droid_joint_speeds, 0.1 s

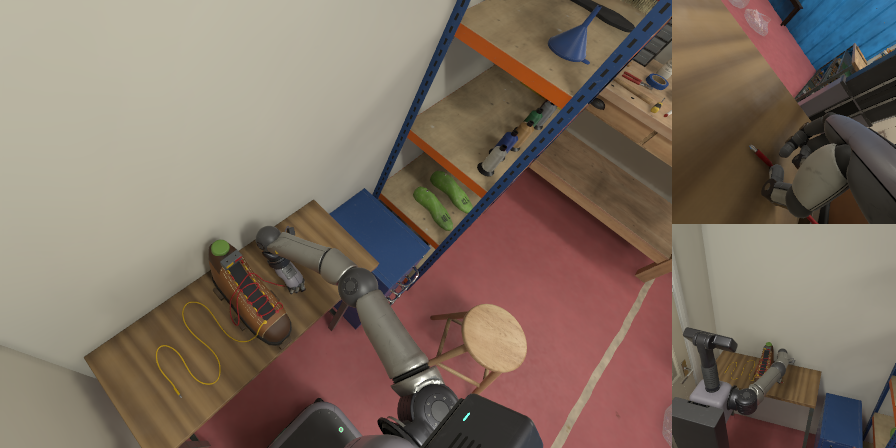R joints 91 21 50 42 129 101 10, 513 -220 12, 0 0 -100, -100 -5 0, 5, tips 14 27 90, 15 52 92, 6 37 62, -8 34 55. Torso joints 783. Base. Camera 251 88 1043, 27 -46 -84, -68 -71 17

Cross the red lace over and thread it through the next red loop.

[-0.03, -0.02, -0.04, 0.04, -0.12, -0.06, -0.20, 0.94, 0.000, 0.000, 0.000, 0.000, 0.000, 0.000, 0.000, 0.000, 0.000, 0.000, 0.000, 0.000, 0.000, 0.000, 0.000, 0.00]
